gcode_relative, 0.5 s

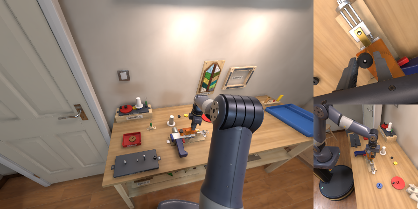R 567 -18 932, 0 0 -100, -100 -1 0, 31. Base. Camera 28 166 1501, 80 12 -59, 14 -99 0

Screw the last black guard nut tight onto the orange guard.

G91 G1 X-0.4 Y0.3 Z0.3 A-0.2 B-0.3 C63.4 S31.1
